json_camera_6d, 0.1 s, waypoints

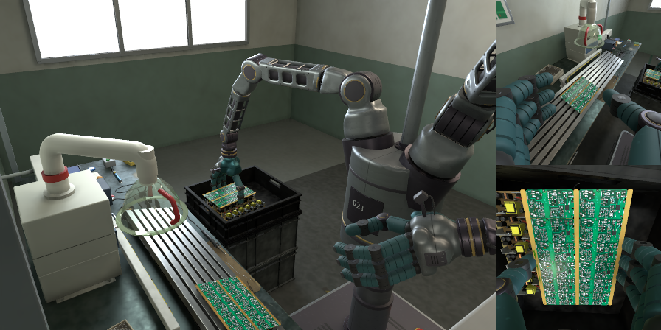R -105 157 2151, -2 89 45, -65 -35 68, 164, tips 0 -101 232, 37 92 235, 0 92 235, -37 91 235. L 256 196 932, -88 16 45, 35 -41 84, 99, tips 0 65 232, 37 -62 234, 0 -63 234, -37 -62 234. Camera 1749, 1 -90 -44
{"right": {"position": [-0.105, 0.157, 2.151], "rotation": [-0.761, 0.280, -0.585, -0.648, -0.350, 0.676], "gripper": 0.164, "thumb": [0.000, -0.101, 0.232], "index": [0.037, 0.092, 0.235], "middle": [0.000, 0.092, 0.235], "ring": [-0.037, 0.091, 0.235]}, "left": {"position": [0.256, 0.196, 0.932], "rotation": [-0.317, -0.897, -0.307, 0.352, -0.413, 0.840], "gripper": 0.099, "thumb": [0.000, 0.065, 0.232], "index": [0.037, -0.062, 0.234], "middle": [0.000, -0.063, 0.234], "ring": [-0.037, -0.062, 0.234]}}

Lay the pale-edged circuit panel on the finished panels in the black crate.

{"right": {"position": [-0.105, 0.159, 2.152], "rotation": [-0.762, 0.279, -0.585, -0.648, -0.352, 0.675], "gripper": 0.150, "thumb": [0.000, -0.083, 0.235], "index": [0.037, 0.082, 0.236], "middle": [0.000, 0.082, 0.236], "ring": [-0.037, 0.082, 0.236]}, "left": {"position": [0.257, 0.196, 0.931], "rotation": [-0.319, -0.898, -0.305, 0.353, -0.411, 0.841], "gripper": 0.100, "thumb": [0.000, 0.066, 0.232], "index": [0.037, -0.063, 0.234], "middle": [0.000, -0.063, 0.234], "ring": [-0.037, -0.063, 0.234]}}
